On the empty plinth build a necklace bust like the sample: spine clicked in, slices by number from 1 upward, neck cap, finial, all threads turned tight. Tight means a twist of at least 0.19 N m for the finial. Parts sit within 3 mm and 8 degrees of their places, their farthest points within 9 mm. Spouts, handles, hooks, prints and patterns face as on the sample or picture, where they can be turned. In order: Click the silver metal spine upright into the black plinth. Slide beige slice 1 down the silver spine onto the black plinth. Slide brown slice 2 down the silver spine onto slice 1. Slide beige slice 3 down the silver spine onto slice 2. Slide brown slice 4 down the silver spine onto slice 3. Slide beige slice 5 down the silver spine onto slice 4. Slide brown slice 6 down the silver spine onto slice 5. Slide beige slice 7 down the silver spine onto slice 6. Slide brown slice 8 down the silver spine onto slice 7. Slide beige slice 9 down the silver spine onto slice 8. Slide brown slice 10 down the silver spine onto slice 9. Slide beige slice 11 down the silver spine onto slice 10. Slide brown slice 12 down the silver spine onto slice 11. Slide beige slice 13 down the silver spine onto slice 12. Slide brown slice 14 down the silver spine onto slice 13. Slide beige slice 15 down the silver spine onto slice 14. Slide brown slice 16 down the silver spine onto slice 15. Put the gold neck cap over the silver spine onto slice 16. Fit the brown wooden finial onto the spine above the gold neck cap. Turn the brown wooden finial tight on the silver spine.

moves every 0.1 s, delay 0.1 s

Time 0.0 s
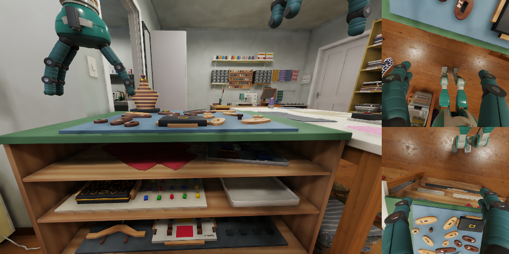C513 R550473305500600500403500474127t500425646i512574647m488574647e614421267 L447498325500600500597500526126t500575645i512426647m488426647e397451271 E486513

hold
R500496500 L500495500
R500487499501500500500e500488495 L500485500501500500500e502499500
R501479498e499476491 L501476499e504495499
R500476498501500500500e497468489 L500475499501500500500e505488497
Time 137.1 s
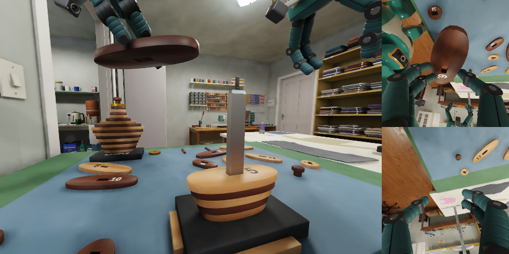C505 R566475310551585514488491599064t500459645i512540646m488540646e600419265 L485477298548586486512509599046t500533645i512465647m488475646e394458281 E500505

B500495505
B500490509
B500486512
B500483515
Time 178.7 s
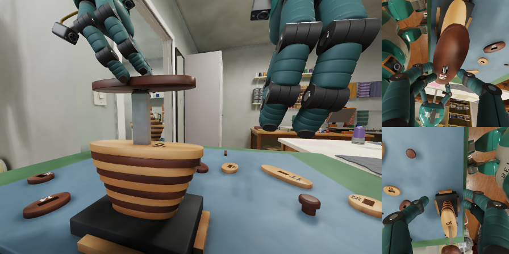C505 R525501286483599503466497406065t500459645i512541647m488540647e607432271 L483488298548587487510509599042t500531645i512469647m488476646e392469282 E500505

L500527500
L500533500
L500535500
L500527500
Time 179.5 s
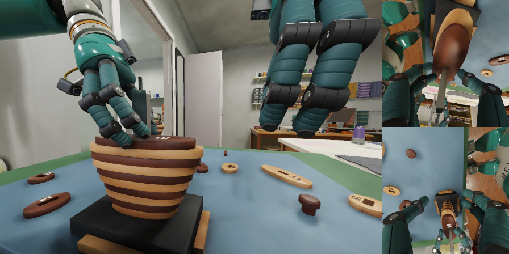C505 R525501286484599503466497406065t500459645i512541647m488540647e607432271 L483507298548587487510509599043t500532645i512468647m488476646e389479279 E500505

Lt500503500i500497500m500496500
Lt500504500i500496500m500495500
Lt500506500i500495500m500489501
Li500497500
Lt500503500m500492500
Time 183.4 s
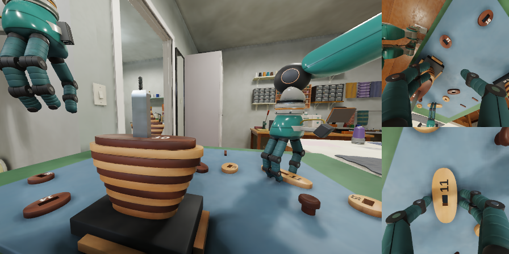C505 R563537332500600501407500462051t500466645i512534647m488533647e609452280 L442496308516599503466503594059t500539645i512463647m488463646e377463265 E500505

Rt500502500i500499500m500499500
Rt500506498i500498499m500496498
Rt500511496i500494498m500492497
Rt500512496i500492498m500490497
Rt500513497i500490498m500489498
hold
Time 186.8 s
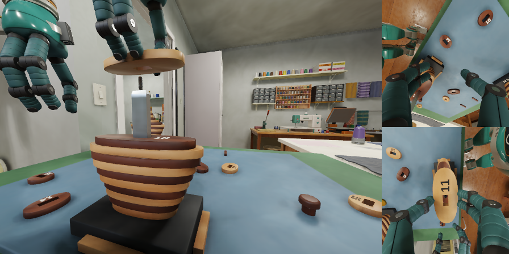C505 R486481297499600500475499403043t500470645i512530646m488530646e559424284 L442496308516599503466503594059t500539645i512463647m488463646e377463264 E500505

R499519499
R500521500e501506504
R500521500e501506504
R500529499e500511507
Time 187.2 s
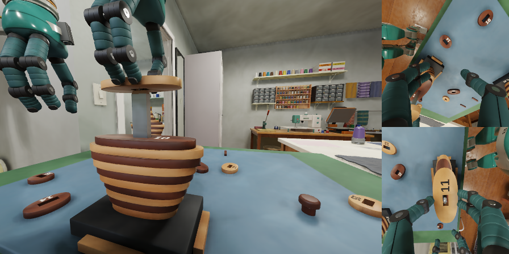C505 R485488297499600500477499403043t500470645i512530646m488530646e559427286 L442496308516599503466503594059t500539645i512463647m488463646e377463264 E500505

R500537499e500515509
R500533499e499512507
R500522499t500510498i500494499m500492499e499507504
R500510499t500503500i500498500m500497500e500502501
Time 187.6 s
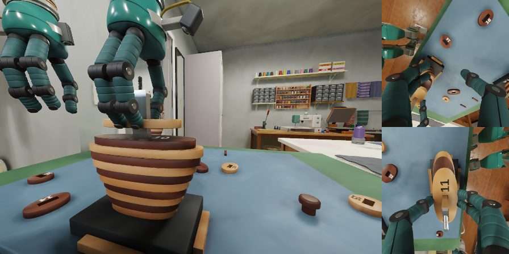C505 R485502297499600499477499403043t500470645i512530646m488529646e559432289 L442496308516599502466503594059t500539645i512463647m488463646e377463264 E500505

Rt500499500i500501500m500501500
Rt500498500i500502500m500502500
Rt500497500i500504500m500504500
Rt500497500i500505500m500505500
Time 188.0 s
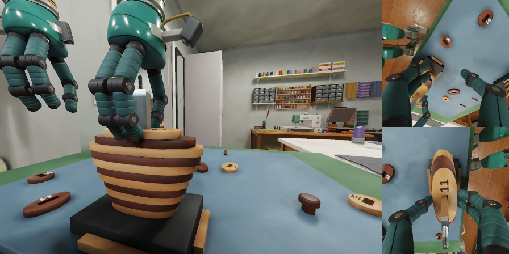C505 R485504297499600500477499403047t500467646i512531646m488531647e559433290 L442496308516599502466503594059t500539645i512463647m488463646e377463265 E500505

R500500500t500495500m500505500
Rt500497500
hold
Ri500501500
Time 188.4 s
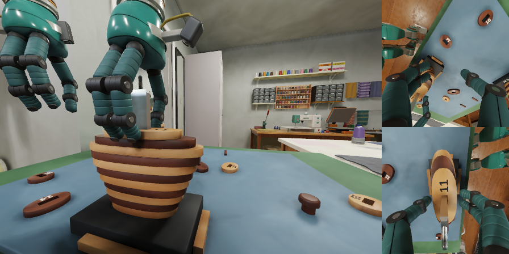C505 R485504297499600500477499403056t500463646i512535646m488536647e558433290 L442496308516599503466503594059t500539645i512463647m488463646e377463265 E500505

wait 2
R512493498t500501500i500499500m500499500
R525485496
R535479499500502500500
R540480507499506500500e538490489
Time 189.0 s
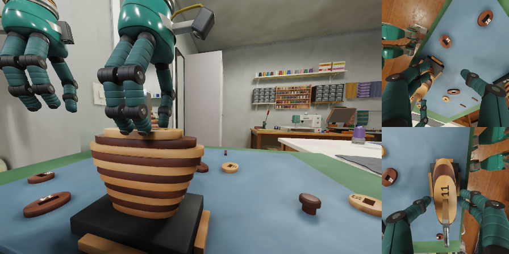C505 R490501296499600500477499403055t500463646i512535646m488536647e564431289 L442496308516599502466503594059t500539645i512463647m488463646e377463265 E500505

R541488528499513500500
R538497548500520499500
R533510560500525499500e513514505
R524517562500527499500e502515508
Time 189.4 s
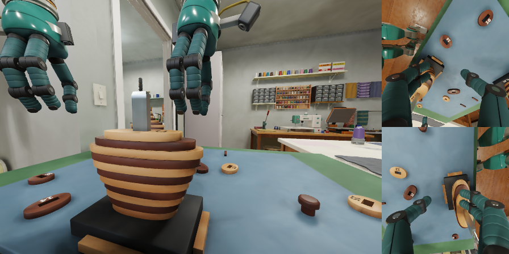C505 R507496307498600499460499408055t500464646i512535646m488535647e579431286 L442496308516599503465503594059t500539645i512463647m488463646e377463265 E500505

R511529560500527499500e486519514
R498540555500526499500
R489547548500524499500
R487547542501521500500
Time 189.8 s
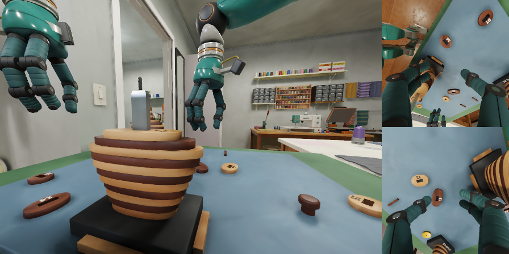C505 R512507332499600499428498431055t500464646i512535646m488535647e574440292 L442496308516599503465503594059t500539645i512463647m488463646e377463265 E500505

R489543530501516500500e474529512
R492537518501510500500e480522508
R494523508501505500500
R497511503
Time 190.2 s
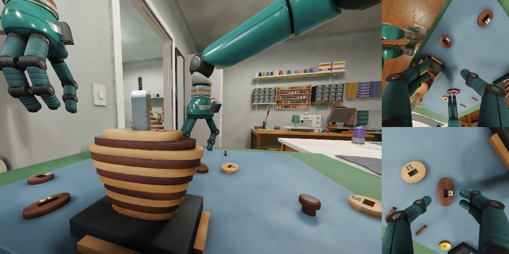C505 R508525346499600499413499451055t500464646i512535646m488535647e563453297 L442496308516599503466503594059t500539645i512463647m488463646e377463264 E500505

hold
hold
hold
R499508501
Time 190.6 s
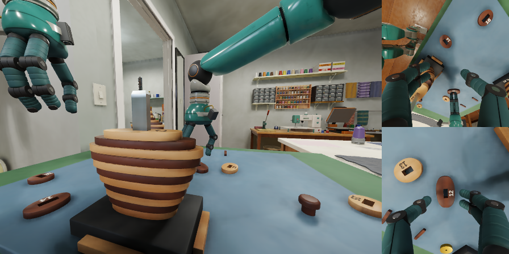C505 R508528347499600500412499452055t500464646i512535646m488535647e562454298 L442496308516599503466503594059t500539645i512463647m488463646e377463264 E500505

R499515502
R499518502
R499515501501500499500
R499514500
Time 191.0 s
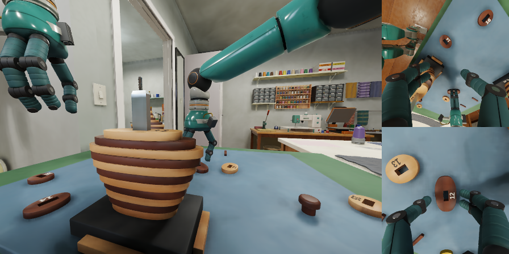C505 R507534348499600500412499452055t500464646i512535646m488535647e561457299 L442496308516599502466503594059t500539645i512463647m488463646e377463264 E500505

R500511500
R500507500
hold
hold
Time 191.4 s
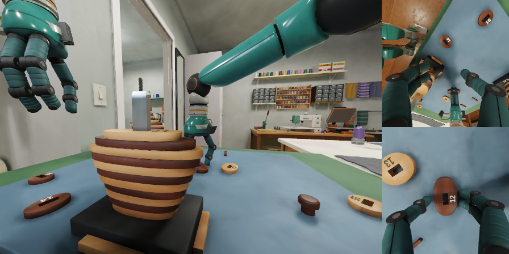C505 R507537348500600501412500452055t500464646i512535646m488535646e560460299 L442496308516599503465503594059t500539645i512463647m488463646e377463265 E500505

Ri500501501
Rt500504500i500496500m500496500
R501503500t500512500i500488500m500488500
R501502500
R500502500t500513500i500489500m500489500
Rt500505498i500499499m500498499
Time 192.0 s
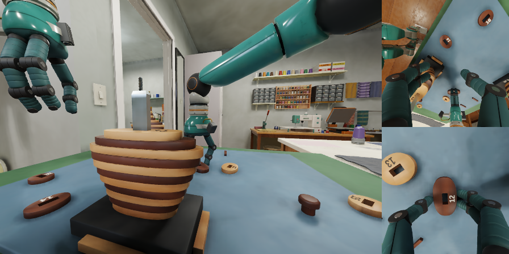C505 R508536348500600501412501452043t500468646i512528647m488528647e560459299 L442496308516599502466503594059t500539645i512463647m488463646e377463265 E500505

Rt500510497i500496498m500496498
R499502499t500515495i500493497m500493497
Rt500514496i500493498
Rt500514497i500492499m500491499
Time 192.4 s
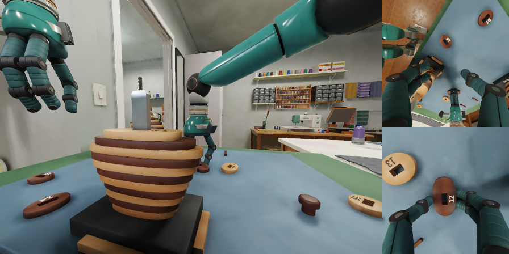C505 R508537348501600501412501452041t500469645i512527646m488527646e560459299 L442496308516599502466503594059t500539645i512463647m488463646e377463264 E500505

Rm500491498
R499499499
R499495499
R499482499500499500500e500488498
R499468497500498500500i500490498e502479495
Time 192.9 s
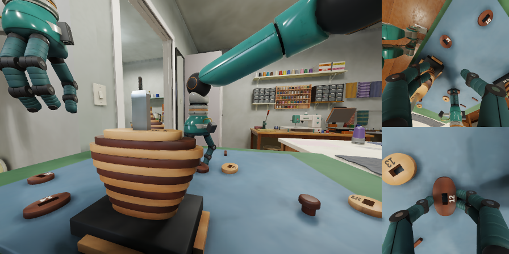C505 R507536348500600500412500452041t500470645i512528647m488527646e560459299 L442496308516599503466503594059t500539645i512463647m488463646e377463264 E500505

R495454489500493500500e505472492
R490444479500488500500e507468490
R487441470499484500500e506466488
R486441466499481500500e505465486
